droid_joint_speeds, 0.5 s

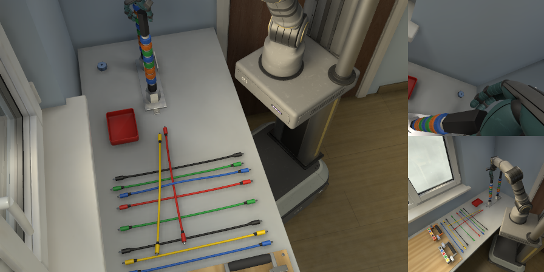R joints -26 26 -80 94 18 56 4, 393 -292 392, -19 11 -98, 49 -85 -19, 44, tips 13 11 104, 20 67 105, 6 68 106. Torso joints 576. Base. Camera 915 683 1344, -35 -45 -82, -79 61 0

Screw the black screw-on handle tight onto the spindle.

[1.16, 0.12, 0.93, -0.55, 0.61, 0.81, -2.39, 0.45, 0.000, 0.000, 0.000, 0.000, 0.000, 0.000, -0.002, -0.002, 0.000, -0.002, 0.000, 0.000, 0.000]
